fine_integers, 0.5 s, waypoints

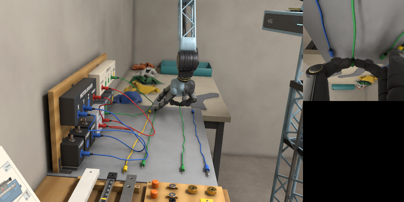R 466 -287 49, -6 -48 -87, 98 -19 3, 5, tips 0 -17 158, 30 107 171, 0 11 161, -30 100 174. Base. Camera 880 1143 529, -18 -94 -30, -98 18 4
46568,-28664,4904,21237,17412,-5172,496,0,-1680,15838,3034,10680,17103,0,1147,16071,-3034,10002,17432,0,0,0

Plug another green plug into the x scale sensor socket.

50051,-26242,8904,17660,19886,-3164,0,0,-180,14938,3034,10780,17003,0,-1154,14571,-3034,9738,17517,35,0,-7
